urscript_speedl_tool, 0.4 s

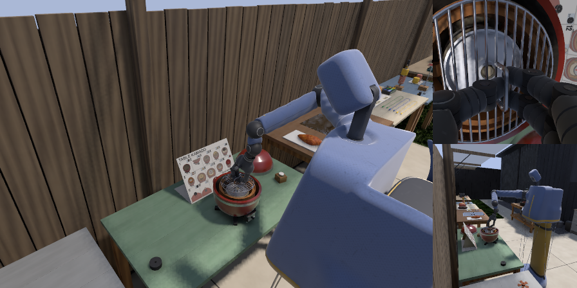R 152 965 1247, -23 94 26, -61 -35 71, 0, tips 0 -7 175, 15 6 177, -15 6 177. Base. Camera 1211, 2 51 86, 100 -3 0

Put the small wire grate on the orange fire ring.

speedl(in_tool([-0.002, -0.025, 0.065, -0.07, 0.01, 0.05]), a=5)
rq_move(255)
set_thumb([0.000, 0.000, 0.003])
set_index([0.000, 0.000, 0.000])
set_middle([0.000, 0.002, 0.001])
set_base([0.000, 0.000, 0.000])
